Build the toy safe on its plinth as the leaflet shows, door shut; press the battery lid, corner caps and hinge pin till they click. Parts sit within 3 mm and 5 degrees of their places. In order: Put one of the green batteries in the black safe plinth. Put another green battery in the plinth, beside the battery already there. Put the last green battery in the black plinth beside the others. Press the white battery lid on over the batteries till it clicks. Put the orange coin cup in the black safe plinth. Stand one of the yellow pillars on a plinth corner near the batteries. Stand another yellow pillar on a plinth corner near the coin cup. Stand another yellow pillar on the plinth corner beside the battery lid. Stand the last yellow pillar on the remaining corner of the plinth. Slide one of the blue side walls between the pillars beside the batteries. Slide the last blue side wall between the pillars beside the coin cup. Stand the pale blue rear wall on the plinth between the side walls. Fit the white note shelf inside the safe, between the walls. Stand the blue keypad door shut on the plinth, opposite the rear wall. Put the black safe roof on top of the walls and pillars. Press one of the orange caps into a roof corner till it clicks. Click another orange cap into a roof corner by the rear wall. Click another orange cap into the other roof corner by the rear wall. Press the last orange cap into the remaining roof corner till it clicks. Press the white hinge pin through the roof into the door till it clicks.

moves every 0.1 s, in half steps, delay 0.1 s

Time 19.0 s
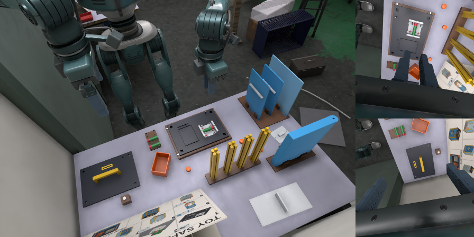C555 R445595333500600500532500405110e392549386 L514629365500600500536500407018e534564437

hold
B501501500
B505505501
B511512502
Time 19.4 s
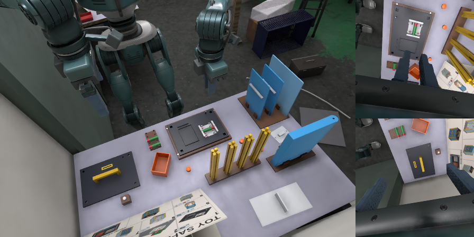C555 R445595333500600500532500405110e393549386 L514629364500600499536499407018e535564436

B517519502
B523524503
L502502499 B527529504
B531532505
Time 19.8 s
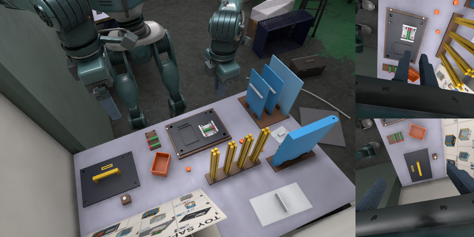C555 R457594329500600499533500406110e405549380 L525629361500600499536499407018e547564432

B533535505
B534536505
B533536504
B532534504
